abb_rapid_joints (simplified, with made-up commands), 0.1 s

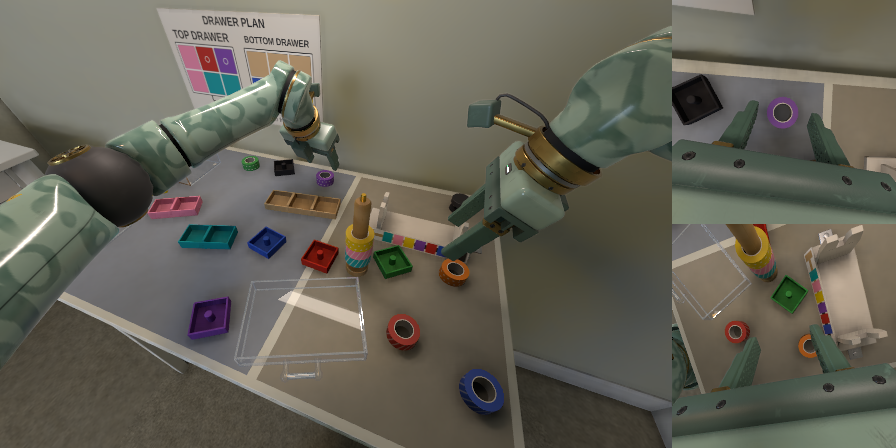R joints 108 47 -71 117 -112 101 -34, 511 -120 132, 10 38 -92, 96 -28 -1, 61. L joints 104 18 -76 58 -135 83 -5, 782 121 66, 46 -16 -87, -35 -94 -1, 60. Torso joints 139. Base. Head 8 45. Camera 246 11 390, 70 10 -70, 14 -99 0
T_ROB_R: MoveAbsJ [108.1,46.6,-70.8,116.7,-111.9,100.9,-33.6], v10, fine, tool0;
T_ROB_R: g_MoveTo 60.8;
T_ROB_L: MoveAbsJ [104.2,17.8,-75.7,57.7,-134.8,83.3,-5.3], v10, fine, tool0;
T_ROB_L: g_MoveTo 60.3;
Set_torso [138.7];
Set_base [0.0,0.0,0.0];
Set_head [8.1,44.6];

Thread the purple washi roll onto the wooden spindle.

T_ROB_R: MoveAbsJ [108.2,46.6,-70.8,116.8,-111.9,100.9,-33.6], v10, fine, tool0;
T_ROB_L: MoveAbsJ [101.6,16.6,-75.7,55.7,-135.3,80.0,-4.7], v200, fine, tool0;
